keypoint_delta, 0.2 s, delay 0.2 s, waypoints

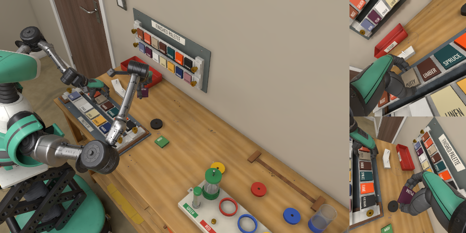R -152 813 906, 0 100 0, -5 0 100, 46, tips 14 15 124, 23 76 125, 6 76 125, -10 43 56, -22 42 51. L -381 989 1046, 1 100 0, -74 1 -67, 46, tips 15 -15 125, 24 -77 125, 6 -77 125, -10 -43 56, -22 -42 51. Base. Camera 1042, -1 73 68, 100 1 0

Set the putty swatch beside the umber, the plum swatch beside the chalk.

R500500499500500516501500486t501522496i499489498m500489497r500500500l501499501 L500503500497499497504499503t500503500i500497500m500497500r500500500l500500500 B500501500
